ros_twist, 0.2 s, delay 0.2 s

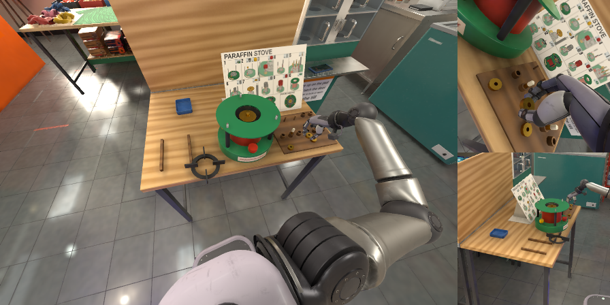R 390 -506 72, 0 0 -100, 99 17 0, 18, tips 13 20 104, 20 50 106, 6 51 105, -9 36 47. Base. Head -22 55. Camera 116 -30 560, 53 -21 -82, -38 -93 0

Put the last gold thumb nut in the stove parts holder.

twist: {linear: {x: -0.001, y: -0.001, z: -0.048}, angular: {x: 0.00, y: 0.00, z: 0.00}}
gripper: {position: 0.003}
thumb: {thumb_x: -0.004, thumb_y: -0.034, thumb_z: 0.012}
index: {index_x: 0.007, index_y: 0.023, index_z: 0.009}
middle: {middle_x: 0.003, middle_y: 0.027, middle_z: 0.015}
ring: {ring_x: 0.000, ring_y: 0.000, ring_z: 0.000}
cmd_vel: {linear: {x: 0.000, y: 0.000}, angular: {z: 0.00}}
head: {pan: 0.00, tilt: 0.00}
